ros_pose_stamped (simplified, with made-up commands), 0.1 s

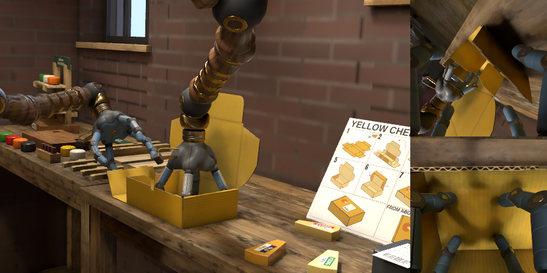R 621 -48 20, 0 1 -100, 71 71 1, 100, tips 0 -62 178, 58 0 178, 0 58 178, -60 -1 177. L 596 230 106, 0 -81 -59, -2 59 -81, 151, tips 0 86 179, 85 0 179, 0 -85 179, -85 0 179. Base. Camera -274 -1224 452, 61 77 -16, 79 -62 4
right_pose: {position: {x: 0.6206, y: -0.0483, z: 0.0200}, orientation: {x: -0.384, y: -0.923, z: -0.006, w: 0.003}}
right_gripper: {position: 0.1005}
right_thumb: {thumb_x: 0.0000, thumb_y: -0.0623, thumb_z: 0.1780}
right_index: {index_x: 0.0581, index_y: -0.0003, index_z: 0.1783}
right_middle: {middle_x: 0.0000, middle_y: 0.0578, middle_z: 0.1781}
right_ring: {ring_x: -0.0602, ring_y: -0.0009, ring_z: 0.1772}
left_pose: {position: {x: 0.5960, y: 0.2303, z: 0.1064}, orientation: {x: 0.009, y: -0.891, z: 0.454, w: 0.004}}
left_gripper: {position: 0.1512}
left_thumb: {thumb_x: 0.0000, thumb_y: 0.0856, thumb_z: 0.1786}
left_index: {index_x: 0.0851, index_y: 0.0003, index_z: 0.1785}
left_middle: {middle_x: -0.0002, middle_y: -0.0852, middle_z: 0.1791}
left_ring: {ring_x: -0.0852, ring_y: 0.0003, ring_z: 0.1787}
base: {forward: 0.0000, left: 0.0000, turn_left: 0.000}

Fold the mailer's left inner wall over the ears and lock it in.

right_pose: {position: {x: 0.6194, y: -0.0479, z: 0.0029}, orientation: {x: -0.379, y: -0.925, z: -0.027, w: 0.010}}
right_gripper: {position: 0.1020}
right_thumb: {thumb_x: 0.0000, thumb_y: -0.0610, thumb_z: 0.1788}
right_index: {index_x: 0.0602, index_y: 0.0000, index_z: 0.1785}
right_middle: {middle_x: 0.0002, middle_y: 0.0598, middle_z: 0.1784}
right_ring: {ring_x: -0.0606, ring_y: 0.0004, ring_z: 0.1789}
left_pose: {position: {x: 0.5969, y: 0.2055, z: 0.0902}, orientation: {x: 0.001, y: -0.891, z: 0.453, w: 0.000}}
left_gripper: {position: 0.1518}
left_thumb: {thumb_x: 0.0000, thumb_y: 0.0859, thumb_z: 0.1785}
left_index: {index_x: 0.0855, index_y: 0.0003, index_z: 0.1785}
left_middle: {middle_x: -0.0002, middle_y: -0.0856, middle_z: 0.1790}
left_ring: {ring_x: -0.0855, ring_y: 0.0003, ring_z: 0.1787}
